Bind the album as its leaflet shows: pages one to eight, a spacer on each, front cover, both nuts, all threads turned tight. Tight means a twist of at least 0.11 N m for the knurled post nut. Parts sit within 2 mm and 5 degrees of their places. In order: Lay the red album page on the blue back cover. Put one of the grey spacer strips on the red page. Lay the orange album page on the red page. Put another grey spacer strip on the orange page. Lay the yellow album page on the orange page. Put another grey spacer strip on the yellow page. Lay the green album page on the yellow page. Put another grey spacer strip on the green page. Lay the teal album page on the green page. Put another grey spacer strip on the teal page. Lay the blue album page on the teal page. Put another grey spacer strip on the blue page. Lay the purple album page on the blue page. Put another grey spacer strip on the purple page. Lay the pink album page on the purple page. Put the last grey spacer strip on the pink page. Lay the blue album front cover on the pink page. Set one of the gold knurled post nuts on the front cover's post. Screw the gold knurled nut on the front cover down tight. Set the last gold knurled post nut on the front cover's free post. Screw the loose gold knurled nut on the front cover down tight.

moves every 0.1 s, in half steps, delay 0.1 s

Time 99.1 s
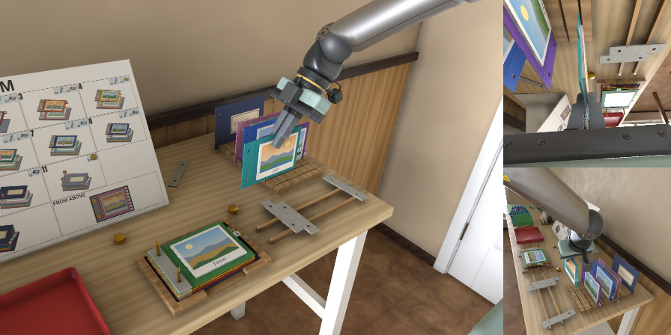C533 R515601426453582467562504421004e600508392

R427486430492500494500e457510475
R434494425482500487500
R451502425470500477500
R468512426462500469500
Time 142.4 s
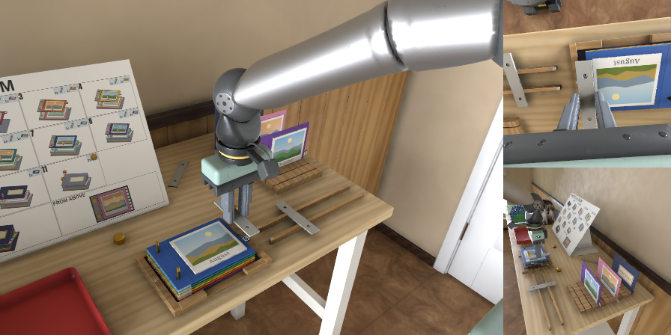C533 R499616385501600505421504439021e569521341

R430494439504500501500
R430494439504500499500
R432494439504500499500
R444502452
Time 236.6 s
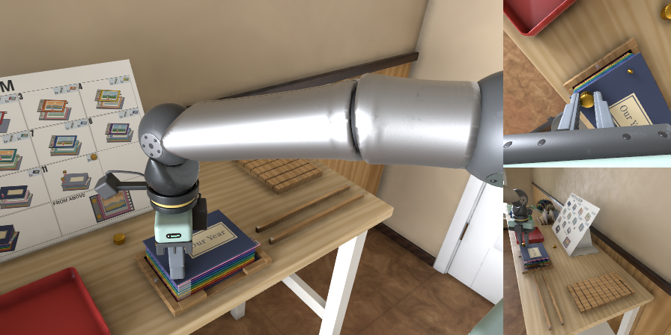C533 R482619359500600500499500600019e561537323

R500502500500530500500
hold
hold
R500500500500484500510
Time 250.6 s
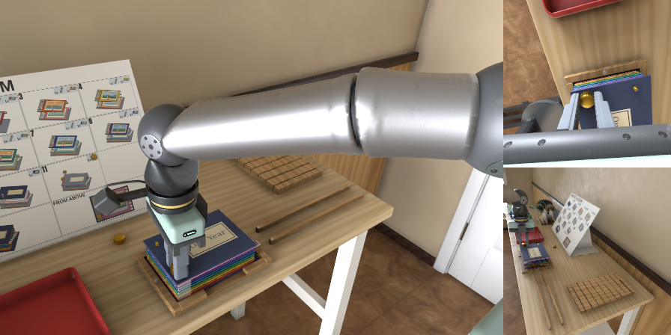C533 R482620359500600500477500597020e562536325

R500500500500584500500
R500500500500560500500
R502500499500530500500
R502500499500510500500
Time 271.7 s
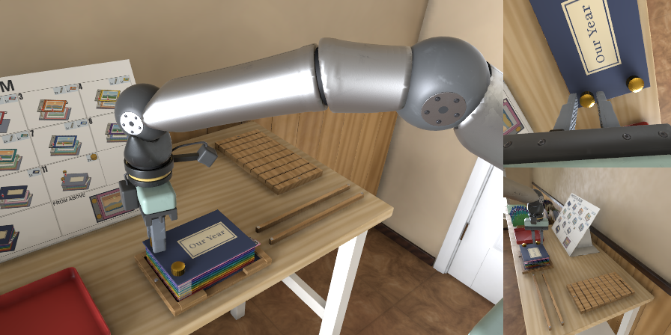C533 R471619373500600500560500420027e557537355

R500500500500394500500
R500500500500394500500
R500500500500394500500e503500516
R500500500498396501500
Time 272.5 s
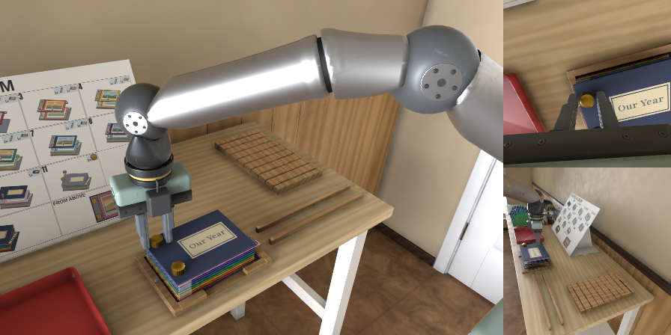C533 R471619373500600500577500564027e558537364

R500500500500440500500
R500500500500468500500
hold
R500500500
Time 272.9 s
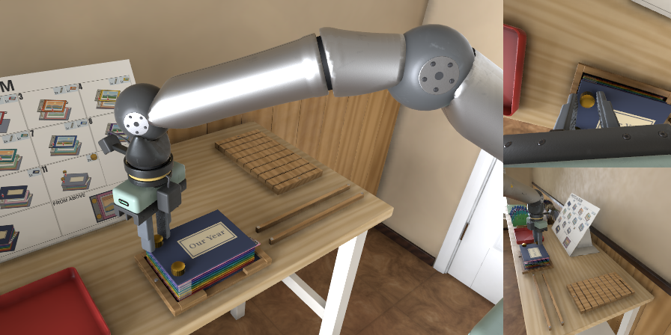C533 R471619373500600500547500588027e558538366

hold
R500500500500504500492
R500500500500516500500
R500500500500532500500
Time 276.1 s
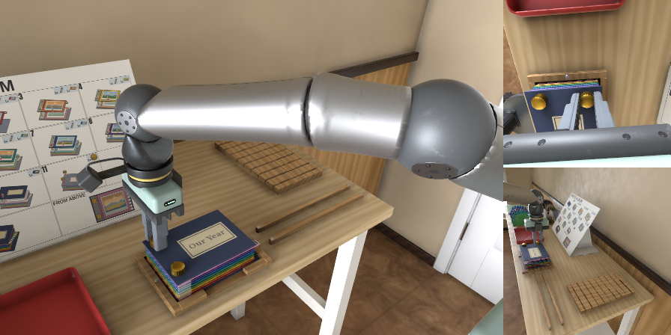C533 R471619373500600500453500588019e553546339

R500502500500582500500e496514485
R500502500500558500500
R500502500500530500500
hold
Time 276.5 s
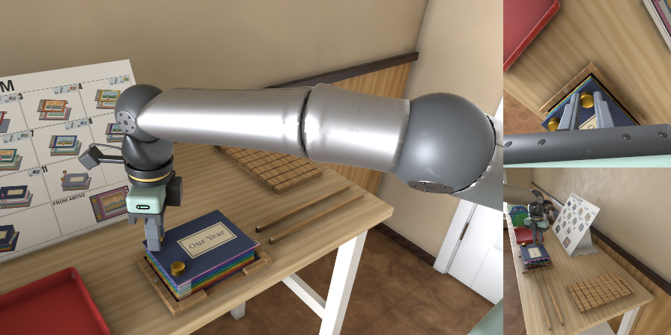C533 R471619373500600500506500600019e553547337

hold
R500500500500486500510
R500500500500466500509
R500498500500436500500
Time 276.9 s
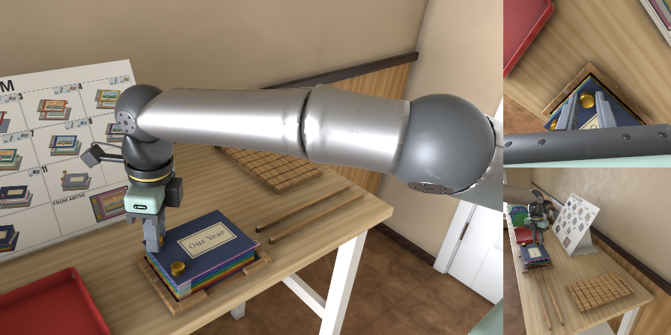C533 R471619373500600500499500600029e553547337

R500498500500412500500
R500498500500400500500
R501500502500398500500
R500500500500398500500e503492510
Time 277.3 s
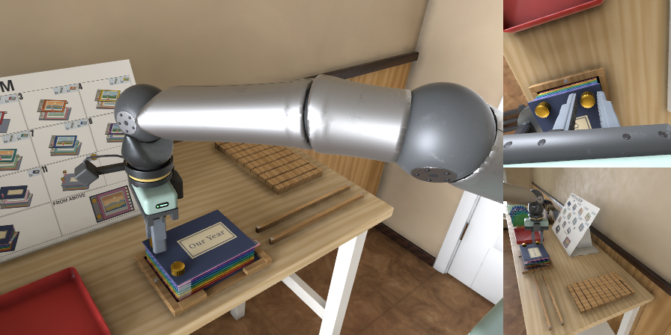C533 R471619373500600500437500578028e554544340

R500500500500398500500
R500500500500398500500
R501500502500398500500
R499500498500398500500
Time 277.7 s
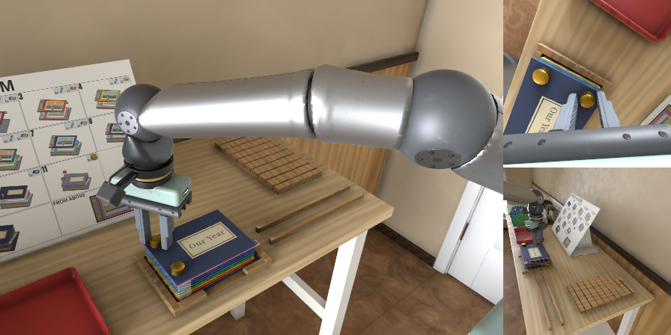C533 R471619373500600500401500510028e555542343

R500500500500400500500
R500498500500398500500
R500500500500398500500e502494514
R500500500500398500500
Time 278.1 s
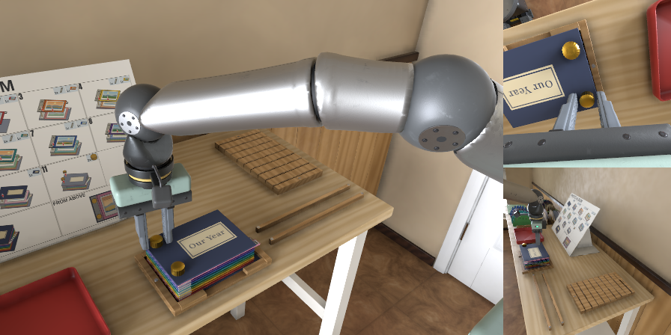C533 R471619373500600500422500437028e555540347

R500500500500398500500
R501500502500400500500
R500500500500398500500
R500500500500398500500
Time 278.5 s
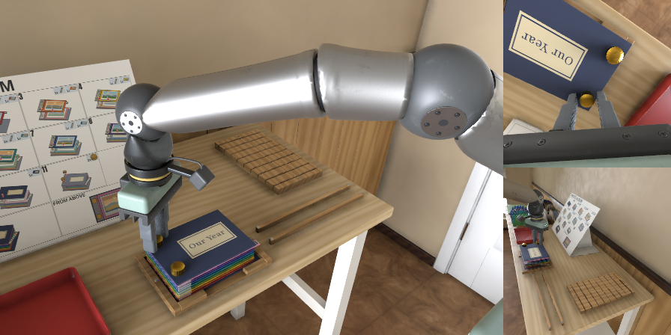C533 R471619373500600500489500401028e556538351

R500500500500398500500e501498512
R499500498500398500500
R502500499500400500500
R501498502500400500500
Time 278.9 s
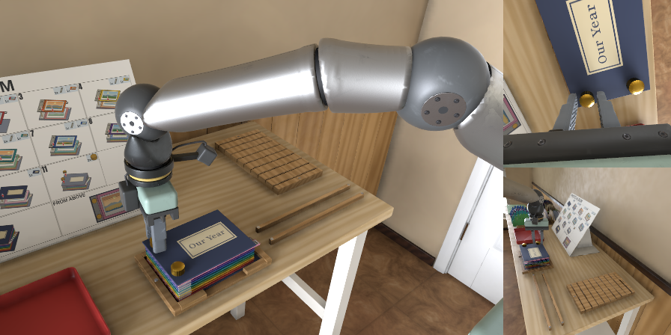C533 R471619373500600500563500422028e557537355

R500500500500398500500
R500502500500398500500
R500500500500398500500
R499500498501398502500
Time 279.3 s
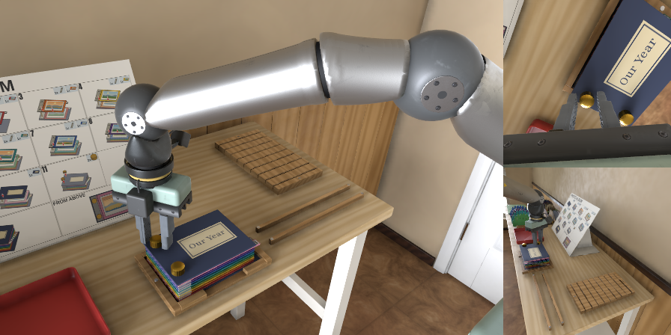C533 R471619373500600500599500489028e557537360

R500500500501398502500
R501498502500398500500e502500514
R500500500500402500500
R500502500500420500500
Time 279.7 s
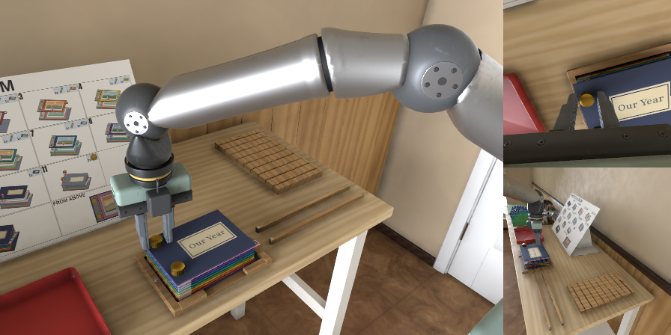C533 R471619373500600500578500563028e558537364

R501500502500444500500
R499500498500470500500
hold
R500500500
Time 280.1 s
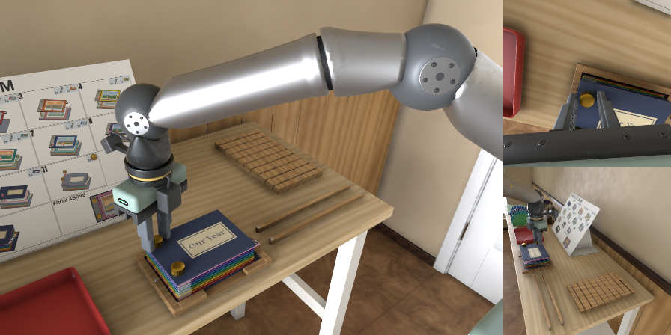C533 R471619373500600500550500586028e558537365

hold
R500500500500502500492
R500500500500514500500
R500500500500534500500
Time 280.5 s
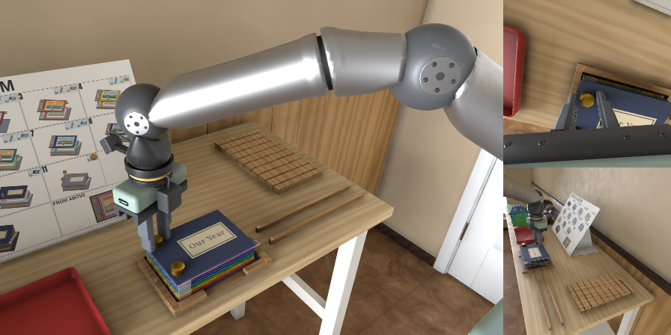C533 R471619373500600500555500584021e558537365

R500500500500564500492
R500500500500588500500
R500500500500600500492
R500500500500602500500
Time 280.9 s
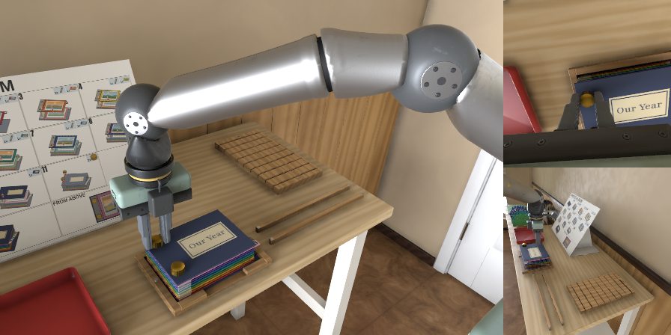C533 R471619373500600500593500537020e558537362

R500500500500602500500e497502474
R500500500500602500500
R500500500500602500500
R501502502499602498500
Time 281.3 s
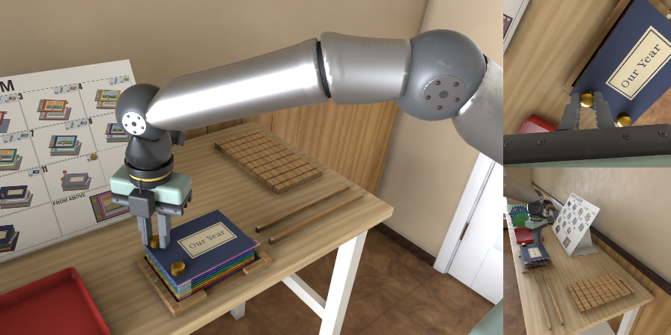C533 R471619373499600500592500460019e557537357

R500502500499604498500
R500502500500604500500
R502502499500602500500
R502502499499602498500
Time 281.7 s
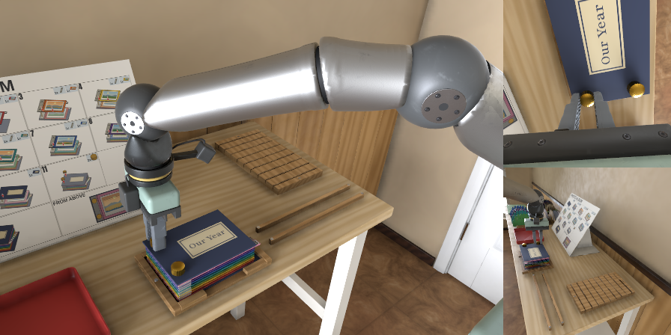C533 R471619373499600500536500407019e557538353

R502502499499602498500e495508474
R500502500500602500500
R502502499500602500500
R502502499500602500500
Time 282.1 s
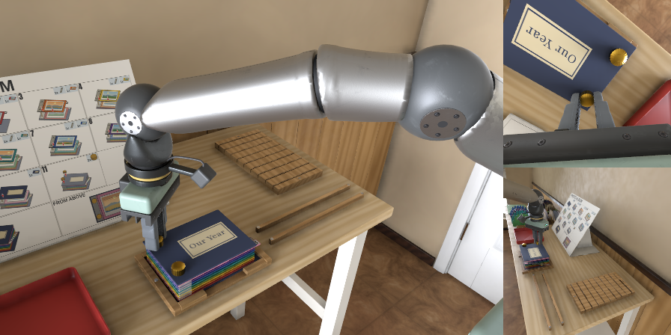C533 R471619373500600500460500409019e556539349

R502502499500602500500
R499502498500602500500
R499502498499604498500
R499502498498602501500
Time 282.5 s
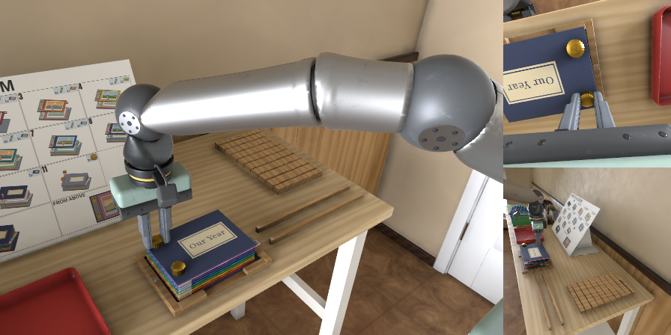C533 R471619373500600500406500465019e555541345

R499502498500602500500e498512478
R499502498500602500500
R499502498500602500500
R499502498500602500500
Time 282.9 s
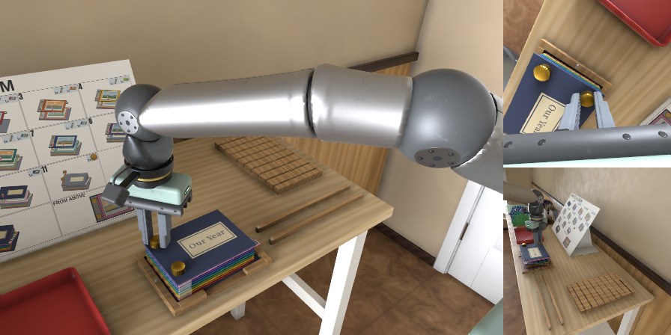C533 R471619373500600500409500541019e554543341

R499502498500602500500
R499502498500602500500
R499502498500604500500e497514482
R499502498500600500500
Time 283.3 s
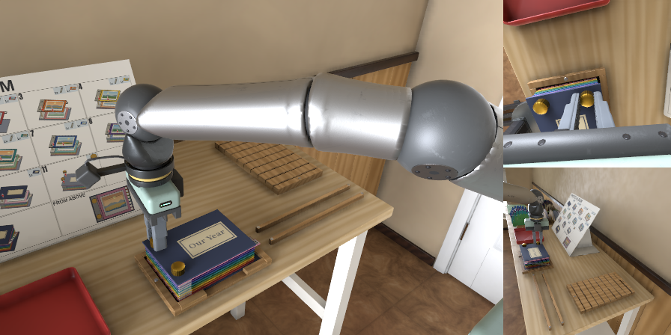C533 R471619373500600500466500594019e553546338

R498502499500580500500
R498502501500558500500
R498502501500532500500
hold
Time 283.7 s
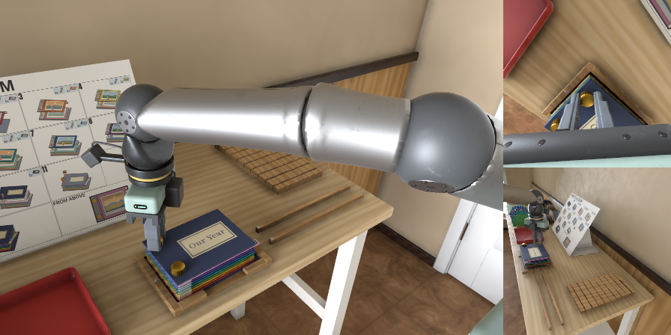C533 R471619373500600500511500599019e553547337

hold
R498500501500484500510
R498500501500464500509
R498500501500436500500
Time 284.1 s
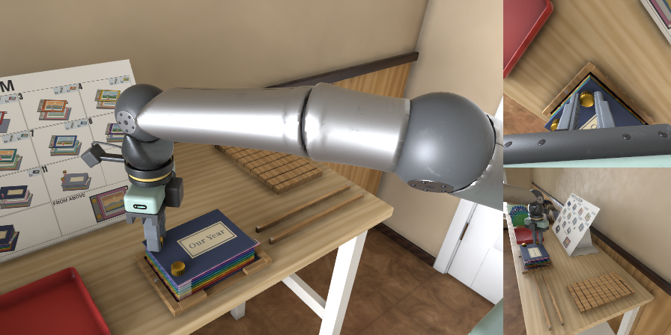C533 R471619373500600500499500600028e553547337

R500498500500410500500e504492505
R501498502501398502500
R500500500500398500500
R501500502500398500500
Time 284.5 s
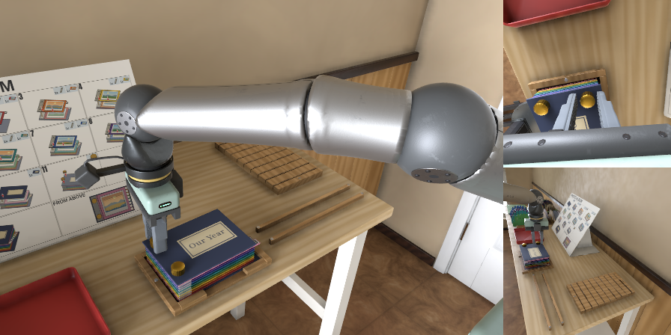C533 R471619373500600500432500573028e554545340

R500500500500398500500
R500498500500398500500
R500500500500398500500e501494512
R500502500500398500500
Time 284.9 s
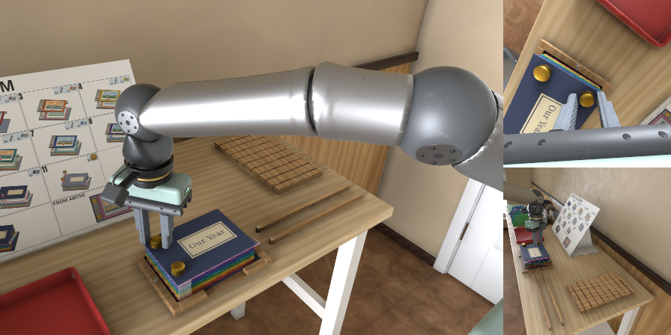C533 R471619373500600500400500504028e555542343

R500500500500398500500
R501498502500398500500
R500500500500398500500
R500502500499398498500
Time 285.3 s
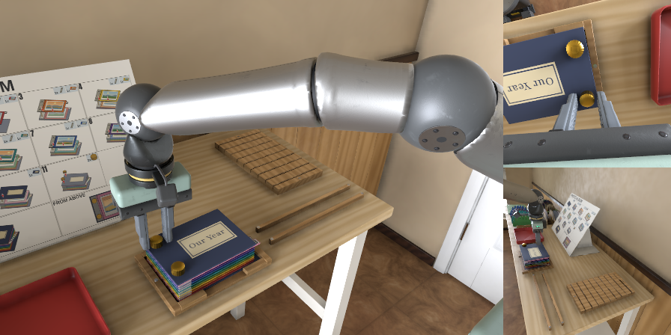C533 R471619373500600500427500432028e555540347

R500500500500400500500
R500498500500398500500e503492512
R502498499500398500500
R499502498500398500500
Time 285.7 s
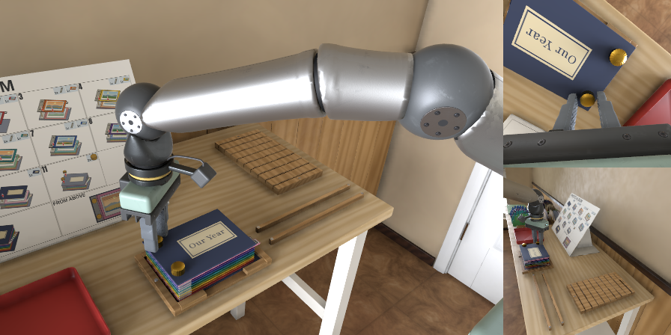C533 R471619373500600500506500400028e556538351

R500500500500398500500
R500500500500398500500
R500500500500398500500
R500500500500398500500
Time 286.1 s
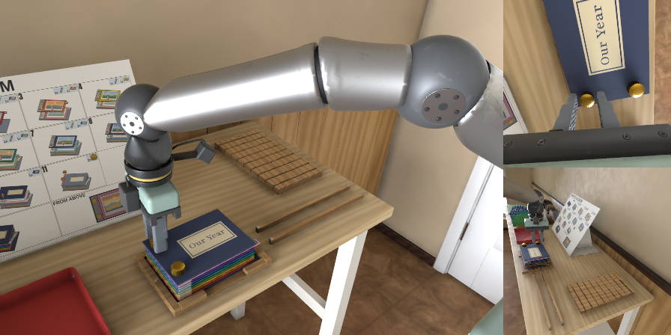C533 R471619373500600500575500434028e557537355

R500500500500398500500e502498514
R500500500500398500500
R500500500500398500500
R501500502500398500500
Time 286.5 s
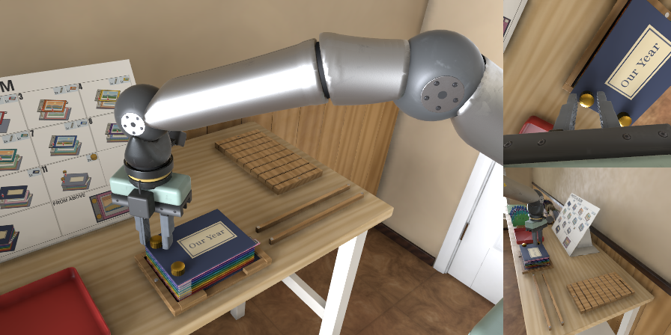C533 R471619373500600500600500507028e557537359

R500500500500400500500
R499500498500400500500
R500500500500402500500
R500500500498420501500
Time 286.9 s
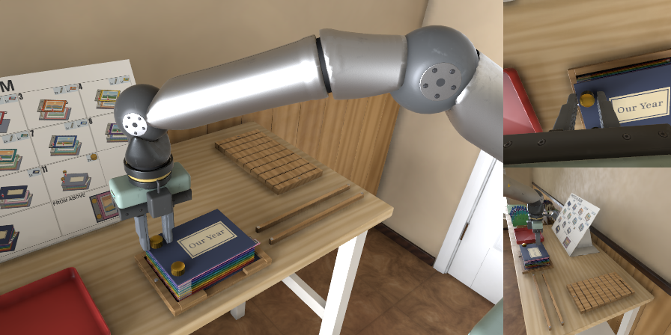C533 R471619373500600500574499567028e558537364

R500500500498442501500e502500506
R500500500500468500500
hold
hold
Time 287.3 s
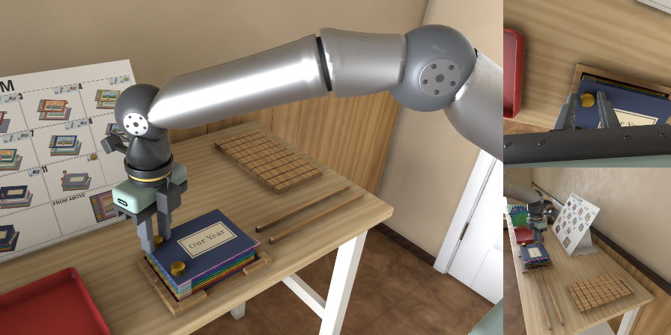C533 R471619373500600500552500585028e558537365

R500500500500516500492
R500500500500534500500
R500500500500564500492
R500500500500590500500
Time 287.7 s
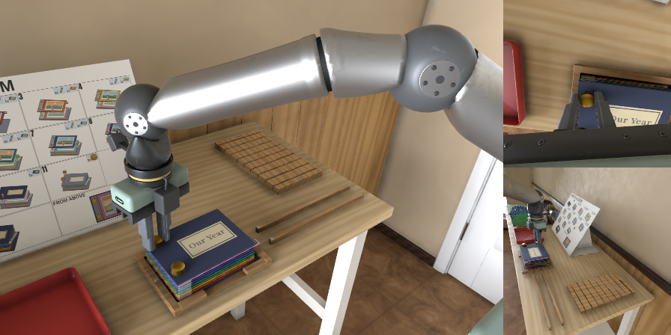C533 R471619373500600500574500568020e558537363

R500500500500600500492
R500500500500602500500
R500500500500602500500
R500500500500602500500
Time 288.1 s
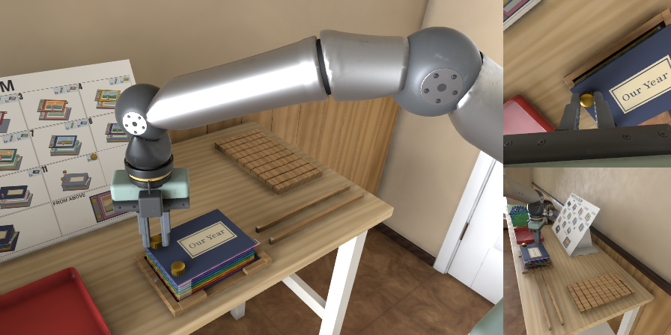C533 R471619373500600499600500496019e557537360

R500500500502602499500
R500500500502604499500e496504472
R500500500500604500500
R500500500500602500500
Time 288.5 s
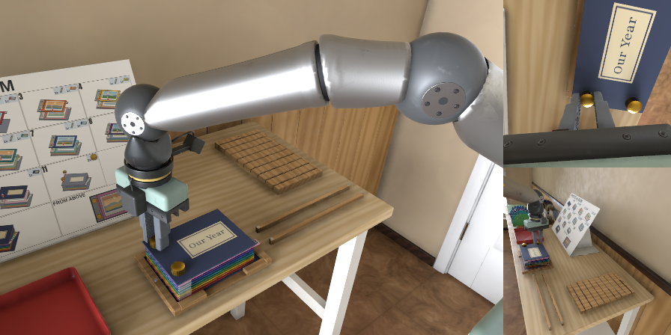C533 R471619373500600500567500426019e557538355

R500500500500602500500
R500500500500602500500
R500500500500602500500
R502500499500602500500e495508476
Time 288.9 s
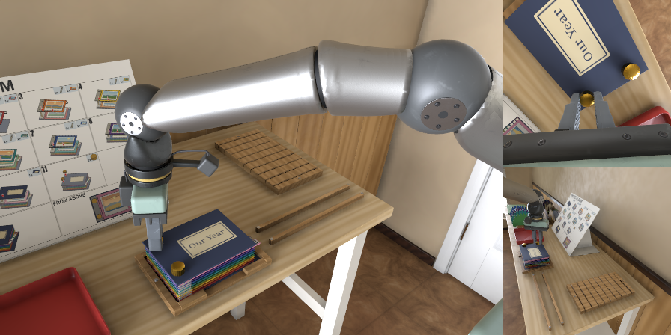C533 R471619373500600500495500400019e556539351

R502500499500602500500
R500502500500602500500
R500502500500602500500
R500502500500604500500
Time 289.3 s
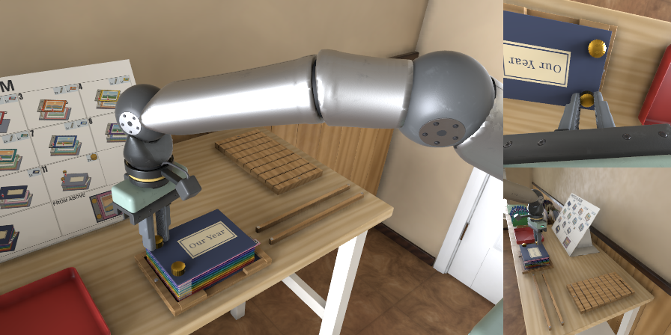C533 R471619373500600500426500433019e555540347

R500502500500604500500
R499502498500602500500
R499502498500602500500e496512478
R499502498500602500500
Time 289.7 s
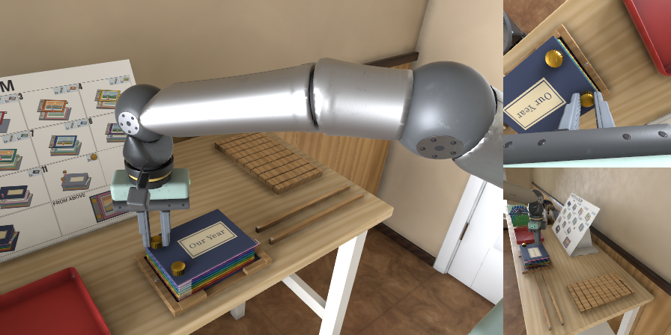C533 R471619373500600500400500506019e554542343

R499502498500602500500
R500502500500602500500
R500502500500602500500
R500502500500602500500e497514482
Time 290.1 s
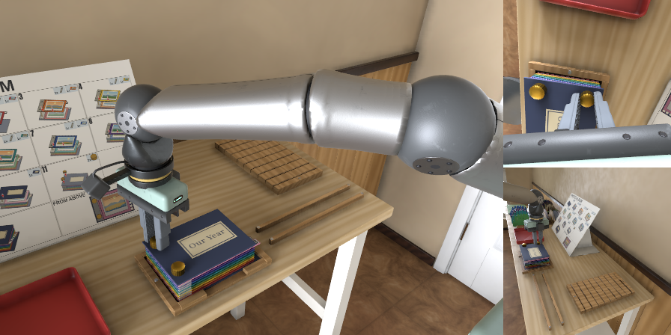C533 R471619373500600500433500575019e554545340

R500502500500602500500
R499502498500600500500
R500502500500582500500
R500502500500558500500
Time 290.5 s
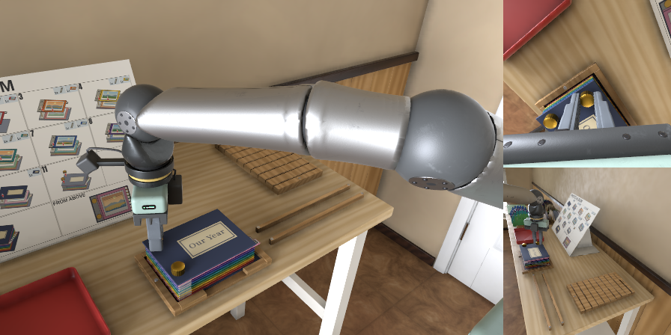C533 R471619373500600500504500600019e553547337

R500502500500530500500
R500502500500510500500
hold
hold
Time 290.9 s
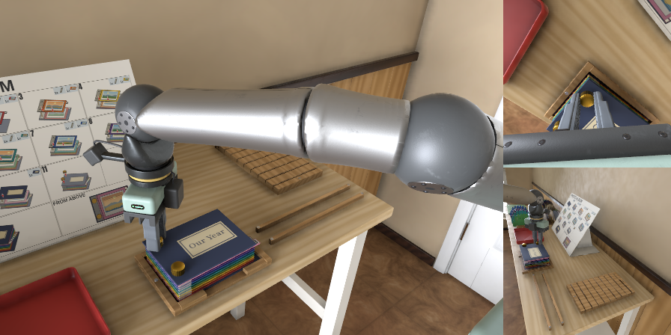C533 R471619373500600500513500599019e553547337

R500500500500484500510
R500500500500464500509
R500500500500434500500
R500498500500408500500e502492508
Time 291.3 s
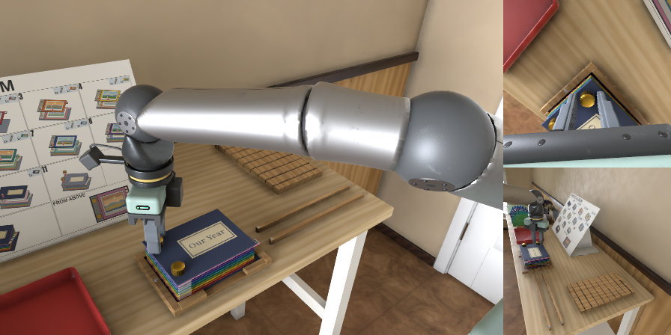C533 R471619373500600500485500599028e553546338

R498498501500398500500
R498500501500394500500
R501498502500394500500
R502498499500396500500
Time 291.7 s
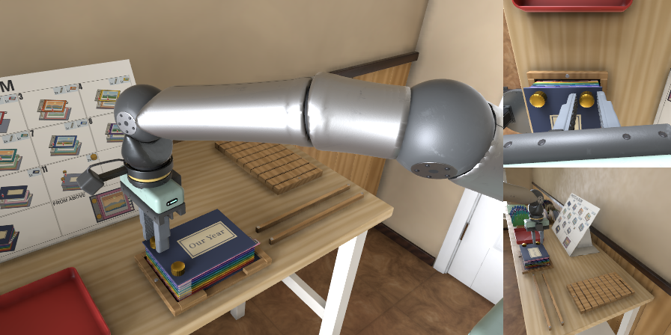C533 R471619373500600500418500558028e554544341

R500500500498396501500e503492512
R500500500498394501500
R500502500500394500500
R500500500500394500500
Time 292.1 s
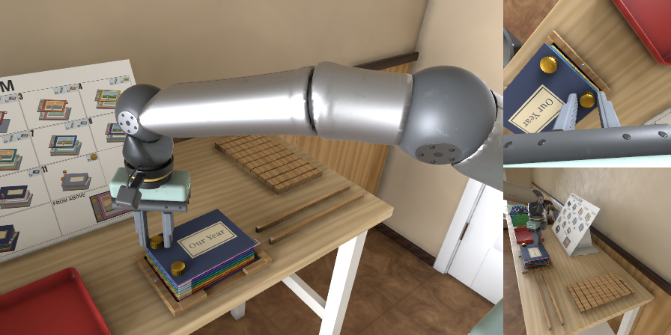C533 R471619373500600500402500481028e555542344

R500500500500394500500
R500498500500396500500
R500500500500396500500
R500500500500394500500
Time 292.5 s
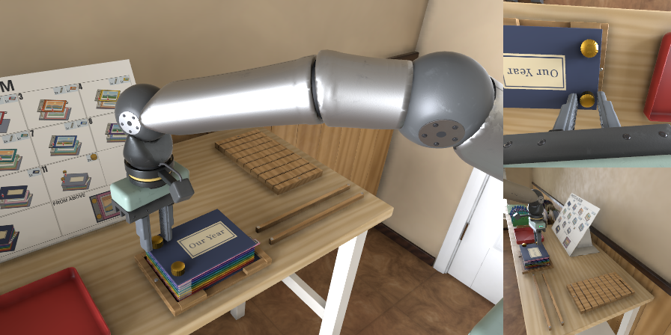C533 R471619373500600500446500416028e556540348

R500500500500394500500e503494512
R500500500500394500500
R499502498500394500500
R501500502500396500500
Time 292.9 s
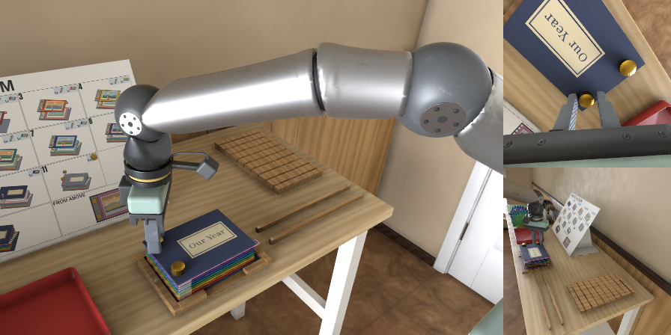C533 R471619373500600500525500403028e556538352

R501500502500396500500
R500500500500394500500
R500498500500394500500
R500498500500396500500e503498516
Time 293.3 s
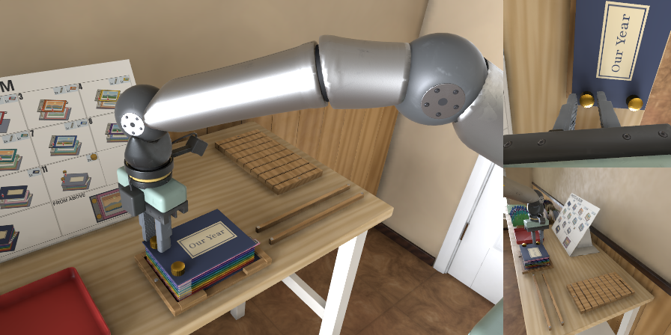C533 R471619373500600500592500460028e557537357

R500500500500396500500
R499500498500394500500
R500500500498394501500
R500500500498394501500
